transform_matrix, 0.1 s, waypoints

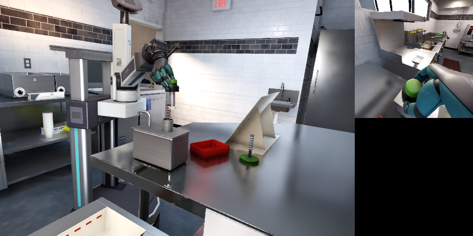R 497 -495 1174, 57 -9 -82, -17 -99 -1, 47, tips 15 16 122, 23 78 123, 6 79 123, -8 28 64, -17 31 56. Base. Camera 719 -1346 1241, -22 95 -22, 97 23 6
matrix: 0.805 -0.172 0.567 0.497 -0.146 -0.985 -0.092 -0.495 0.574 -0.009 -0.819 1.174; gripper: 0.047; thumb: 0.015 0.016 0.122; index: 0.023 0.078 0.123; middle: 0.006 0.079 0.123; ring: -0.008 0.028 0.064; little: -0.017 0.031 0.056
base: 0.000 0.000 0.000

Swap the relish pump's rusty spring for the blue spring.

matrix: 0.634 -0.638 0.437 0.492 -0.525 -0.770 -0.361 -0.439 0.567 0.000 -0.824 1.112; gripper: 0.033; thumb: 0.019 0.053 0.109; index: 0.021 0.060 0.120; middle: 0.005 0.057 0.117; ring: -0.008 0.028 0.063; little: -0.016 0.031 0.057
